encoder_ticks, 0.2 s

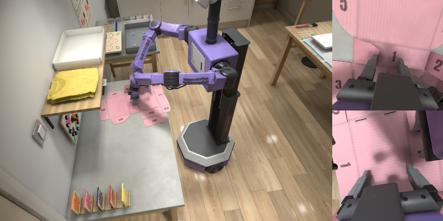R joints 89 55 67 104 -61 -57 -36, 474 -164 19, 0 42 -91, 100 0 0, 94. L joints 97 -11 53 61 -59 -60 85, 563 -102 33, 24 -8 -97, -1 -100 8, 52. Torso joints 746. Base. Camera 616 1045 1150, -16 -65 -74, -95 30 -6
3055,2673,2806,3226,1357,1401,1636,94,3157,1924,2651,2739,1382,1362,3015,52,746,0,0,2048

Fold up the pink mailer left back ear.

3046,2668,2803,3220,1351,1409,1630,94,3223,1996,2701,2805,1450,1286,3000,52,744,0,0,2048
